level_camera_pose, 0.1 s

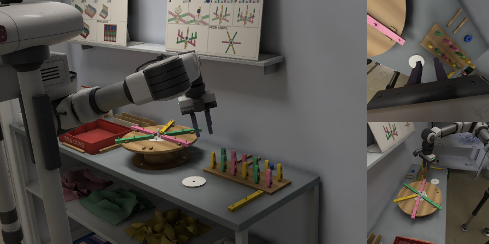R 29 496 1419, 15 99 -4, 98 -14 10, 30. Base. Camera 642, -2 31 95, 100 7 0
R507624605515599496598486510030 B500500500

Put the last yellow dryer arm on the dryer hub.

R514625592511599497597489479030
